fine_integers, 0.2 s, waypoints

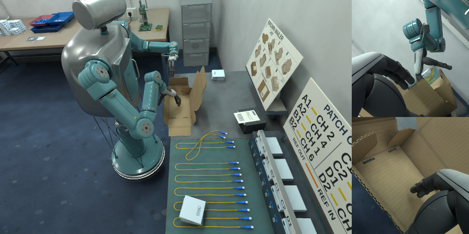R 336 -44 846, -19 -4 -98, 96 21 -20, 96, tips 15 -12 123, 21 106 124, 3 110 125. L 357 187 909, 2 -67 -74, -2 74 -68, 60, tips 15 -9 124, 21 -84 125, 4 -85 126. Base. Camera 456 -878 1621, -7 68 -73, 100 2 -7
33601,-4408,84600,-18872,-23411,2325,9600,1535,-1230,12292,2119,10585,12417,255,11050,12549,35670,18746,90909,-444,29198,-11342,5986,1475,-949,12441,2117,-8394,12537,414,-8476,12555,0,0,0

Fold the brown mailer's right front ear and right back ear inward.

33859,-5639,88100,-18185,-23679,2019,9560,1561,-1151,12261,2098,10647,12406,373,10652,12561,36052,18482,93352,-580,29469,-10557,6035,1479,-934,12441,2112,-8465,12536,457,-8497,12571,-21,7,2
